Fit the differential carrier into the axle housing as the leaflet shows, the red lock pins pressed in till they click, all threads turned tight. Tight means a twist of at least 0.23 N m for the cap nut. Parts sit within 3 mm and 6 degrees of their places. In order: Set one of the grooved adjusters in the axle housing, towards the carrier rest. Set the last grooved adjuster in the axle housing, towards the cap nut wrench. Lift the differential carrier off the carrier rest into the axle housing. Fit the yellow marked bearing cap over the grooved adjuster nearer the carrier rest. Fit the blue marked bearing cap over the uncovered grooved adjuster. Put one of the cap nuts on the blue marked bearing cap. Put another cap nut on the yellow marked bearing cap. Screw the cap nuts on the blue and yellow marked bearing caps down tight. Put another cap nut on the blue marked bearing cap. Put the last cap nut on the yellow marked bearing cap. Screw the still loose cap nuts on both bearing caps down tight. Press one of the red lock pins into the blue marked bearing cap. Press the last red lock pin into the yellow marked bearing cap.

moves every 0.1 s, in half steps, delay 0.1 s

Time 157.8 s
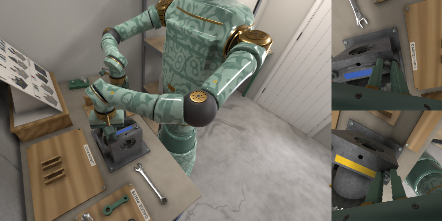C543 R456634392500600500545500589016e434578461 L457633341500600500400500508016e525566317

R500502498500622500500 L504502499500622500500
R500502498500622500500e496492499 L504502501502622500500
R500502498498622500500 L504502501502620500500
R500502498498622500500 L504502501500622500500
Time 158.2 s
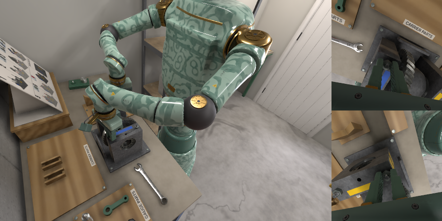C543 R456634392500600501597500523016e433575461 L457633341500600500442500581016e525570318

R500502498500622498500 L504502501500622500500
R500502498500622498500 L504502499502622500500e504510501
R500502498498622500500 L504502499502622500500
R500502498498624500500 L504502499502622500500
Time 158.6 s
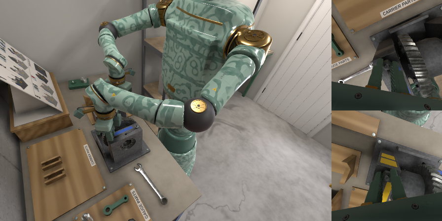C543 R456634392500600501581500441016e432572460 L457633341500600499525501597016e526572318

R500502498500608500500e498494500 L504502499500606500500
R500502498500564500500 L504502501500562500500
R500502498498524500500 L504502499500522500500
hold
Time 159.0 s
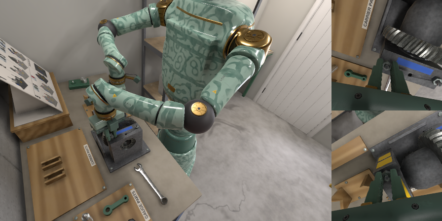C543 R456634392500600500532500405016e432570460 L457633341500600499575501566016e526574319

hold
R502500500500500500500 L502500500
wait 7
R502498500500500500511 L502498500500500500511
hold
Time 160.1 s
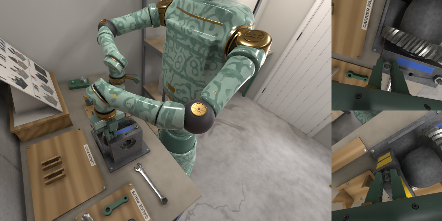C543 R456634392500600500532500405016e432570460 L457633341500600499576501565016e526574319

hold
R500500500
R500500500500498500500 L500500502500498500500
R500500500500462500500 L500500500500462498500
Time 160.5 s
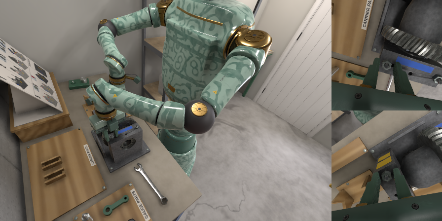C543 R456634392500600500532500405027e432570460 L457633341500600499575501566027e526574319

R500500500500416500500 L502502500500414498500
R500502500500386500500 L502500500500386500500
R500502500500380500500 L502500500500380500500
R500500500500380500500e507520504 L500498500500380500500
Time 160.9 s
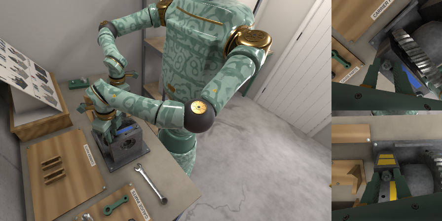C543 R456634392500600500586500450027e432573460 L458633341500600500513500599027e526572318

R500498500500380500500 L500498500500380500500
R502500500500380500500 L502498500500380500500
R502500500498380502500 L502498500500380500500
R502498500498380502500 L500500500500380498500
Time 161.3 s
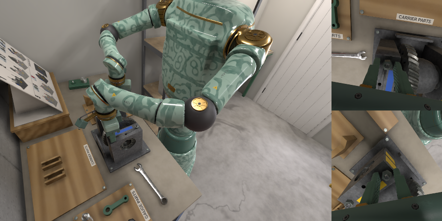C543 R456634392500600500594500534027e434576461 L458633341500600500433500574027e526569317

R500498502500378502500e505518503 L500500502500380498500
R500498502500380500500 L500498502498380500500
R500500502500380500500 L502498500498378500500e495478497
R500498500500380502500 L500498500500378500500
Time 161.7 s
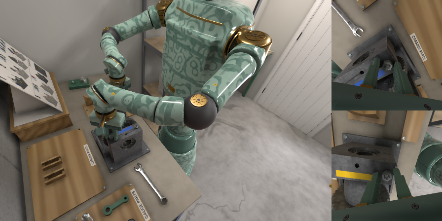C543 R456634392500600500535500594027e435579461 L457633341500600500400500496027e525566317

R502500500500380502500 L500500500502380500500
R500500500500378502500e508520502 L500500500500380498500
R500500500500378500500 L500498500500380498500
R502500500500380500500 L500498502500380500500
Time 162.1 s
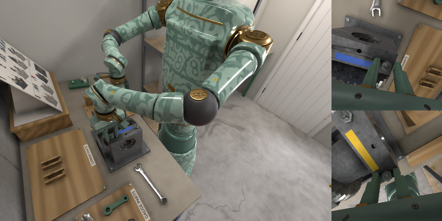C543 R456634392500600500450500587027e436583462 L457633341500600500439500421027e524563317

R502498500500380500500 L502498500500380500500
R502498500500380502500e511518504 L502498500500380500500e494476501
R500500500498380500500 L500498500500380500500
R500500502498380500500 L500498500500378500500
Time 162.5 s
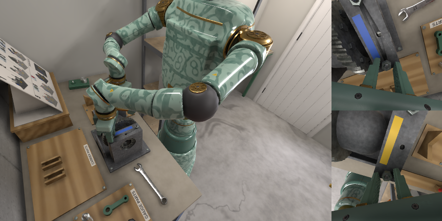C543 R456634392500600500402500518027e438586462 L457633341500600500521500402027e523558316

R500500502500380502500 L500500500502378500500
R500498500500380502500e511518498 L500498502502380500500
R500498498500382500500 L502498500500384498500
R502500500500418500500 L502498500500420498500
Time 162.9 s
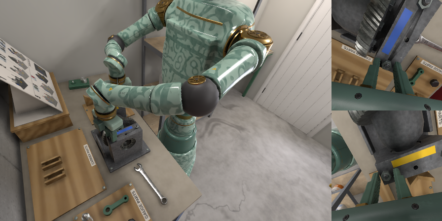C543 R456634392500600500423500437027e440589462 L458633341500600500588500453027e522554317

R502500502500464500500 L500498502500464500500
hold
hold
R500498500500502500473 L500500500500502500473
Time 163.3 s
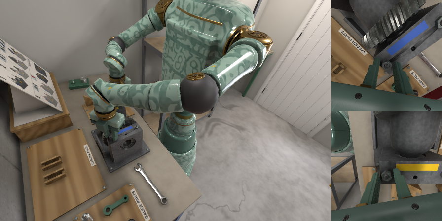C543 R456634392500600500434500425027e441590462 L457633341500600500595500467027e521554317

hold
hold
R500500500
R500500500500504500500 L502500500500504500500
R500500500500540500500 L502500500500540500500
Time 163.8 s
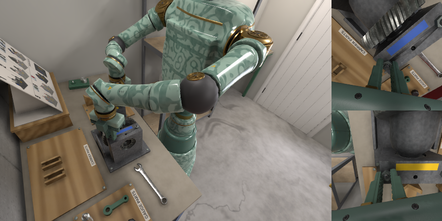C543 R456634392500600500433500426016e441590462 L457633341500600500594500467016e521554317

R500500500500584500500 L502500500500584500500
R500500500500612500500e494488499 L502500500500612500500e505514497
R500500500500620500500 L502500500500620500500
R500500500500622500500 L502500500500620500500
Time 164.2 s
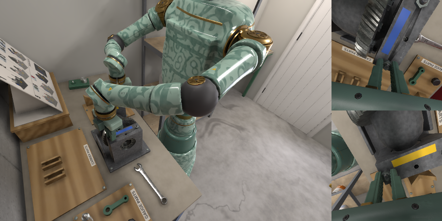C543 R456634392500600500406500467016e439588462 L457633341500600500567500425016e522556317

R500500500500620500500 L502500500500620500500
R500500500500620500500e493488496 L502500500500620500500
R500500500500620500500 L502500500502622500500
R500500500500620500500 L502500500502622500500
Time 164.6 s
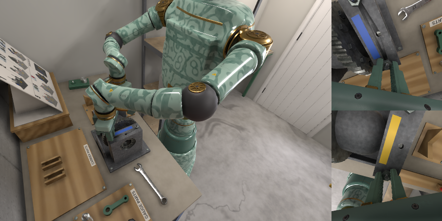C543 R456634392500600500420500560016e437584462 L457633341500600500475500403016e523561317

R500500498500620498500 L502500500500620502500
R500500498500622498500e495486497 L502500500500620500500
R500500500500622500500 L502500500500620500500
R500500500500620500500 L502500500500620500500
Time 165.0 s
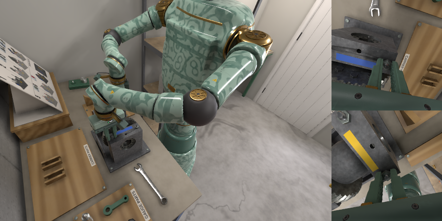C543 R456634392500600500495500600016e435580461 L457633341500600500410500457016e524565317

R500500500500620500500 L502500500500620500500
R500500500500620500500e495488497 L502500500502620500500e504510501
R500500500500620498500 L502500500502622500500
R500500500500620498500 L504500501500620500500
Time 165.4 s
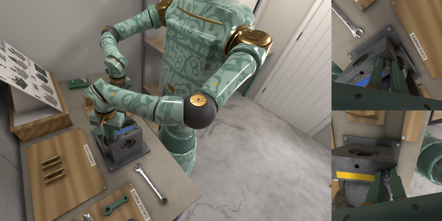C543 R456634392500600500565500576016e434578461 L457633341500600500405500531016e525567317

R500500500500622500500 L504502501500620500500
R500500500500622500500e496488497 L502502500502620500500
R500500500500620500500 L502502500502622500500
R500500500500620500500 L504502501500622500500
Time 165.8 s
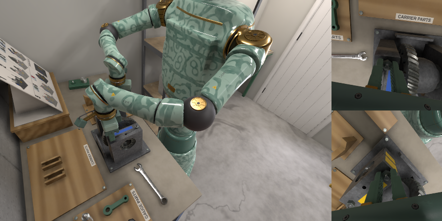C543 R456634392500600500599500487016e433574460 L457633341500600500473500596016e526571318

R500500498500620498500 L504502501502620500500
R502500498500620498500 L504502501502620500500
R502500498500618500500e496492499 L504502501502618500500
R502500498500582500500 L504502501502582500500
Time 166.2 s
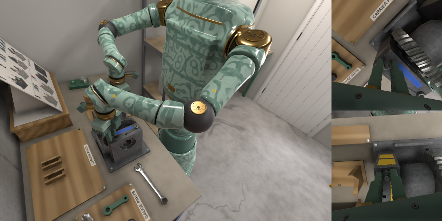C543 R456634392500600500555500416016e432571460 L457633341500600499557500582016e526574319

L504502501500536500500
R502498498498506500500
hold
hold
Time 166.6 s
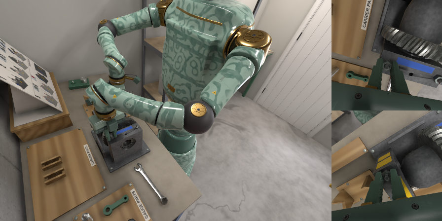C543 R456634392500600500531500405016e432571460 L457633341500600499577501564016e526575319

L502498500500500500500
R502498498500500500500
hold
hold
L502498500500500500500
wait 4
R502498498498500500511 L502498500500500500511
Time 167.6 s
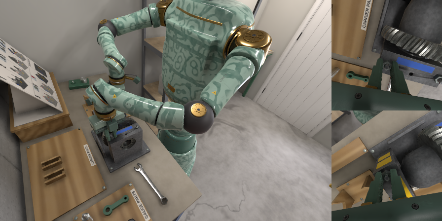C543 R456634392500600500531500405016e432571460 L457633341500600499577500564016e526575319

hold
hold
R500500500 L500500500
R500500502500478500500 L500500500500474500500
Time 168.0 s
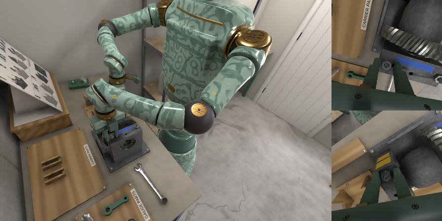C543 R456634392500600500531500405027e432571460 L457633341500600499577500564027e526575319

R500500502500432500500 L502500500500428500500
R502500500500394500500 L502500500500394500500
R502500500500382502500 L502502500500382500500
R500500500500380502500e506518501 L502500500500380500500
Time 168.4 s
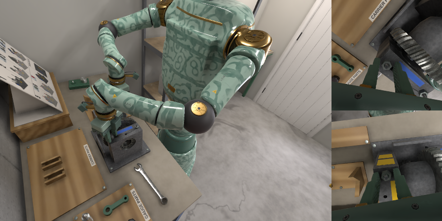C543 R456634392500600500582500442027e432572460 L457634341500600500522500597027e526573319

R500498500500378502500 L502498500500378500500
R502500500500378500500 L500498500500378500500
R502500500500380500500 L500500500500380498500
R500500502500380502500e508518502 L500498500500380498500
